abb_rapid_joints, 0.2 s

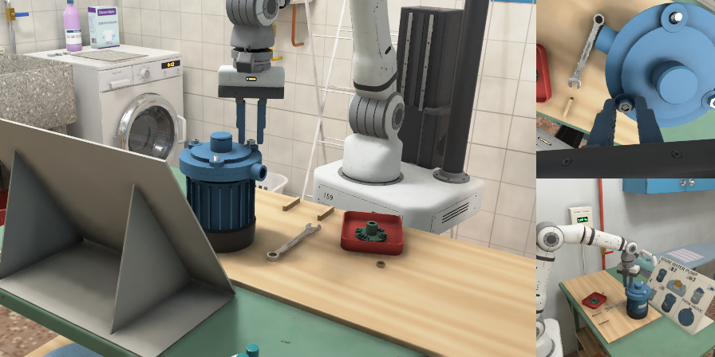R joints -8 15 97 0 68 144, 551 74 201, 0 0 -100, 70 -71 -1, 21. Torso joints 422. Base. Camera 1234 792 493, -67 -66 -35, -71 71 3
MoveAbsJ [-8.5,15.1,97.1,0.2,68.1,143.8], vmax, fine, tool0;
g_MoveTo 21.1;
Set_torso [421.9];
Set_base [0.0,0.0,0.0];

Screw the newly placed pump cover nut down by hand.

MoveAbsJ [-8.6,15.0,97.1,0.1,68.2,112.8], vmax, fine, tool0;
Set_base [0.1,0.0,0.0];
